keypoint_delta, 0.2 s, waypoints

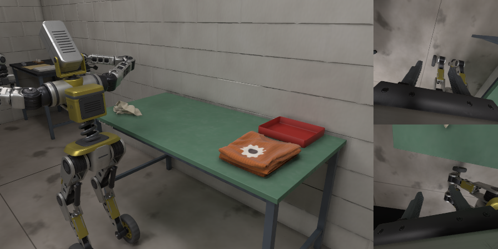R -677 474 1904, 0 100 0, 93 0 -37, 60. L -1016 424 1563, 0 100 0, 68 0 74, 60. Base. Camera 1506, -1 36 93, 100 2 0

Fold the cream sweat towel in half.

R501500499497499501497501502 L500500499 B579500500
